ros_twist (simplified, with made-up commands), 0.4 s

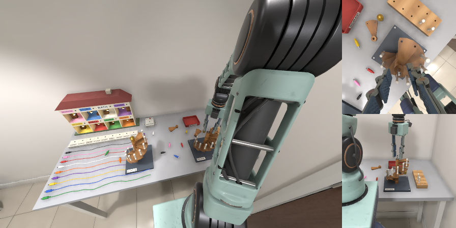R 387 -195 218, 0 0 -100, -61 -79 0, 36. Base. Camera 2 118 729, 73 -15 -67, -21 -98 0

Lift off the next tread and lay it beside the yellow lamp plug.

twist: {linear: {x: -0.002, y: 0.000, z: -0.043}, angular: {x: 0.00, y: 0.00, z: 0.00}}
gripper: {position: 0.036}
cmd_vel: {linear: {x: 0.000, y: 0.000}, angular: {z: 0.000}}
